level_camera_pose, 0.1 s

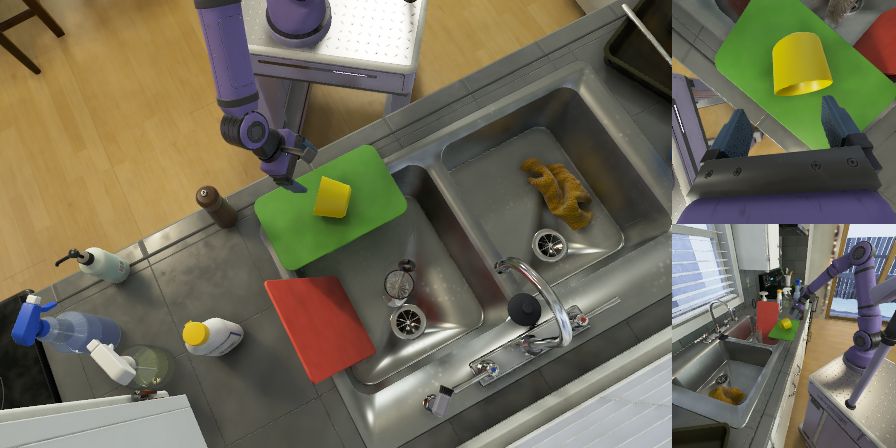R -131 1072 430, 52 84 -13, -23 -1 -97, 85. Camera 1399, -5 96 27, 100 5 0
R467768357552584487477499403085

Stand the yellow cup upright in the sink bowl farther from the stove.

R468774359564574481473498404082
